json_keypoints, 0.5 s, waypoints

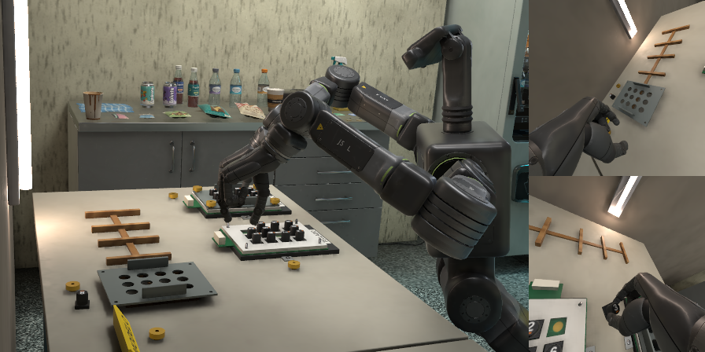R 547 -91 85, 1 8 -100, 100 -6 1, 7, tips 15 31 124, 15 61 125, 7 45 63, -10 42 57, -22 42 51. L 452 370 187, 0 0 -100, -100 1 0, 19, tips 14 -24 125, 15 -71 126, 7 -44 74, -10 -40 66, -21 -39 59. Base. Camera 273 1536 568, 12 -96 -25, -99 -14 6
{"right": {"points": [545.4, -100.3, 204.2, 533.1, -90.4, 84.5, 560.4, -91.9, 84.7], "thumb": [15.2, 30.6, 124.1], "index": [15.5, 61.0, 125.0], "middle": [6.8, 44.7, 63.0], "ring": [-9.7, 41.7, 56.8], "little": [-21.8, 41.5, 51.3]}, "left": {"points": [451.9, 370.8, 306.6, 432.3, 370.5, 186.6, 470.9, 370.1, 186.5], "thumb": [14.4, -23.5, 124.7], "index": [15.0, -70.7, 125.6], "middle": [6.6, -43.6, 74.4], "ring": [-9.7, -39.9, 65.9], "little": [-21.2, -38.9, 59.3]}, "base": [0.0, 0.0, 0.000]}

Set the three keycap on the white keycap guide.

{"right": {"points": [488.3, -41.0, 175.2, 486.4, -15.3, 57.6, 504.7, -23.3, 57.2], "thumb": [17.0, 44.1, 120.1], "index": [17.2, 48.6, 120.8], "middle": [6.8, 44.7, 62.9], "ring": [-10.7, 42.5, 56.0], "little": [-21.2, 40.7, 51.8]}, "left": {"points": [452.2, 372.0, 305.9, 432.9, 371.5, 185.9, 470.9, 371.2, 185.8], "thumb": [14.5, -23.6, 124.7], "index": [15.0, -70.4, 125.5], "middle": [6.6, -43.7, 74.6], "ring": [-9.8, -40.4, 65.5], "little": [-21.0, -39.6, 58.5]}, "base": [0.1, -0.1, 0.000]}
